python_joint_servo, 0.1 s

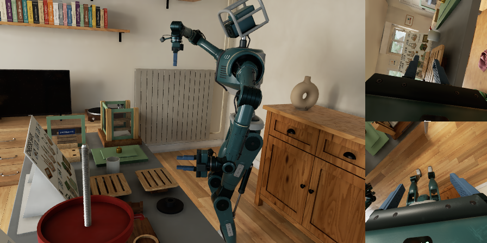R joints 123 36 -95 103 -61 98 -112, 397 -126 460, 0 0 -100, 0 -100 0, 110. L joints 34 76 -115 85 -87 -78 84, 351 485 87, 100 -8 -4, -5 -2 -100, 34. Torso joints 479. Base. Camera 377 1625 593, -3 -96 -27, -100 1 6
right.servo_j([2.147, 0.625, -1.655, 1.800, -1.057, 1.710, -1.949])
right.gripper.move(0.110)
left.servo_j([0.597, 1.324, -2.009, 1.488, -1.524, -1.362, 1.469])
left.gripper.move(0.034)
torso.move(0.479)
base.move(0.000, 0.000, 0.000)

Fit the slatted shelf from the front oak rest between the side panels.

left.servo_j([0.543, 1.282, -2.015, 1.392, -1.514, -1.457, 1.495])
